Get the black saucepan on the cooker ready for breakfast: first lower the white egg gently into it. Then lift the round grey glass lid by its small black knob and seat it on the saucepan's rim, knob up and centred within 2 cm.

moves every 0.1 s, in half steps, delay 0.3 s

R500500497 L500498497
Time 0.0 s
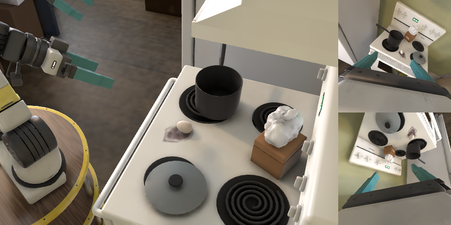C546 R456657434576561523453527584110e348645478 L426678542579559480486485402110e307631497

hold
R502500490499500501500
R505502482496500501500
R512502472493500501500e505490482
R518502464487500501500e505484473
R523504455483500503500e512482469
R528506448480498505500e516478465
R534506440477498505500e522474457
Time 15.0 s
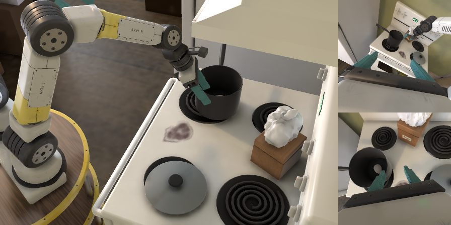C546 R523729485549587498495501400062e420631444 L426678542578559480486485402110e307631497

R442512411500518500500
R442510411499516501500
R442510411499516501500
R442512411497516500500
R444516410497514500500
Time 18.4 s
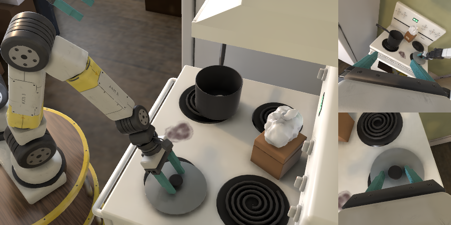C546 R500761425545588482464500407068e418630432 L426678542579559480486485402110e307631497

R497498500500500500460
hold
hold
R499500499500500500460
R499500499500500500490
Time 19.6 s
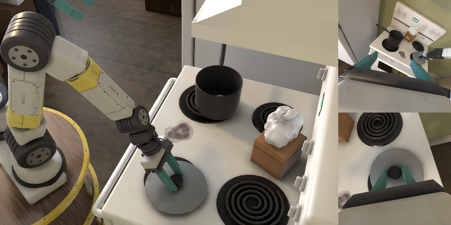C546 R500761425545588482464500407046e417630432 L426678542579559480486485402110e307631497

R497476500
hold
R499494501
hold
hold
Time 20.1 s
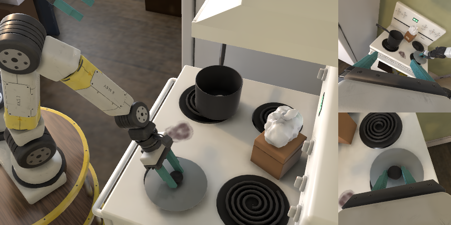C546 R500756425545588482464500407046e413629429 L426678542579559480486485402110e307631497

hold
hold
R496498499
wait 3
R501484507
R507470519501498499500
R515452536501494499500
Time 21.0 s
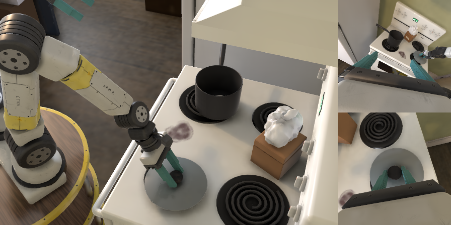C546 R500756425545588482464499407046e413629429 L426678542579559480486485402110e307631497

R520438550500490500500
R523430561500488500500
R528430567500486500500
R531434573500484500500
R533438577501484499500
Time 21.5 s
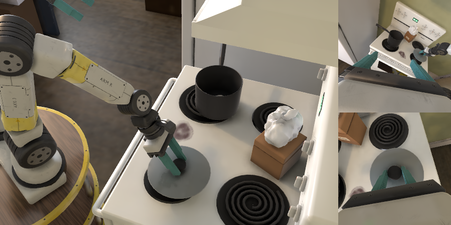C546 R504745434545588485469500405046e407628426 L426678542579559480486485402110e307631497

R534446581500484497500
R537454584500482497500
R538462588501482499500
R538468588501482499500
R538476591501482499500
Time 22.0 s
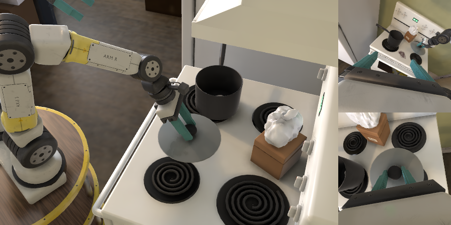C546 R513728456548588492483500401046e410628430 L426678542579559480486485402110e307631497

R539482593501482499500
R541490594500484500500
R539494593499484499500
R538496594500484497500
R538498591501486499500
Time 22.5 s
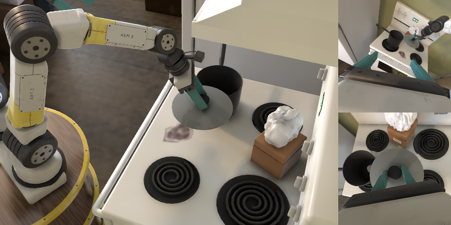C546 R525722482548588500500500400046e421631443 L426678542579559480486485402110e307631497

R535504586501490499500
R531510576501492499500
R522514557
R515514533
R505506514
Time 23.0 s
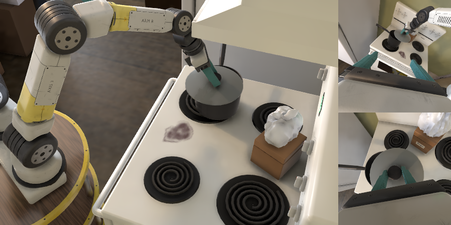C546 R535723507548588506513500401046e433638458 L426678542579559480486485402110e307631497

hold
hold
hold
hold
hold
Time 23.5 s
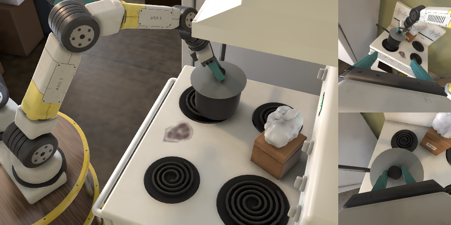C546 R538726514548588507514500401046e435640462 L426678542579559480486485402110e307631497

R499496499
R500496497
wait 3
R497498500
R497504500
R497508500
R499508499
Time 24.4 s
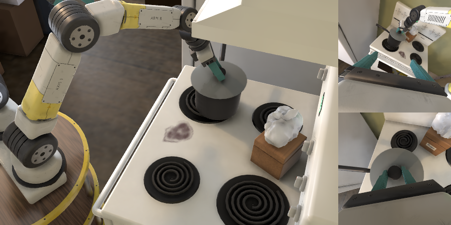C546 R539726514548588507514500401046e436640462 L426678542579559480486485402110e307631497

R499506499499498499500
R499506499
R497504500
R497504497
R497504497
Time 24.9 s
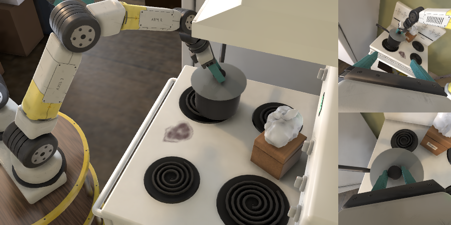C546 R539728514548587507515500401046e436641463 L426678542579559480486485402110e307631497

R499504499
R497508500
R499498499
hold
hold
R496498499
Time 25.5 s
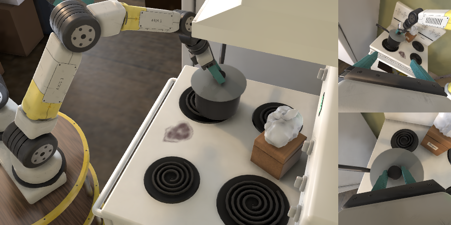C546 R539729514549587507515500401046e436641463 L426678542579559480486485402110e307631497

hold
hold
R499498499501500501530
hold
hold
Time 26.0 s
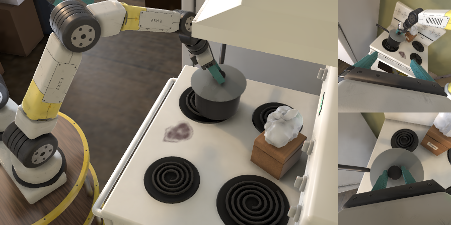C546 R539729514548587507515500401046e436641463 L426678542579559480486485402110e307631497

hold
hold
hold
R494492497
R489482497
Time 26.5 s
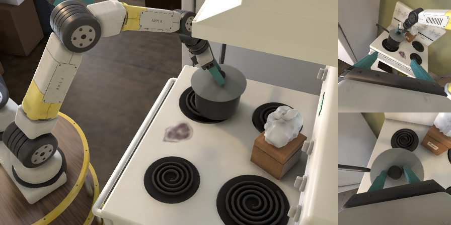C546 R539729514548587507515500401076e436641463 L426678542579559480486485402110e307631497

R480466497
R473446495
R466432494
R463420494
R465420495
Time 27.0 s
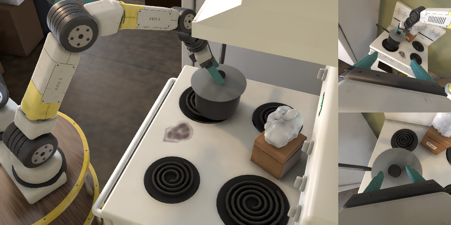C546 R536724514548587507515500401076e432638460 L426678542579559480486485402110e307631497

R468426495
R476440495
R483458497
R490476498
R496488499
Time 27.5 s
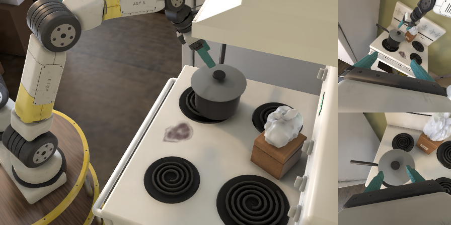C546 R527704513548587507515500401076e424633453 L426678542579559480486485402110e307631497

hold
R497500497
hold
hold
hold
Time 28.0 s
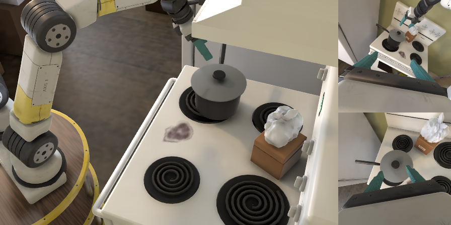C546 R525699512548587507515500401076e424633453 L426678542579559480486485402110e307631497

hold
hold
hold
hold
hold
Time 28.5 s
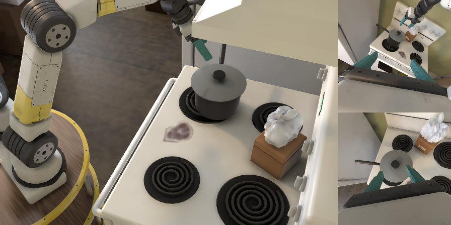C546 R525699512548587507515500401076e423633452 L426678542579559480486485402110e307631497

hold
hold
hold
hold
hold
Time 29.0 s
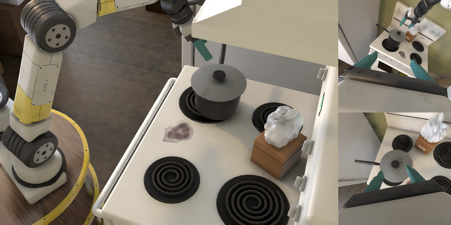C546 R525699512548587507515500401076e423633452 L426678542579559480486485402110e307631497

done
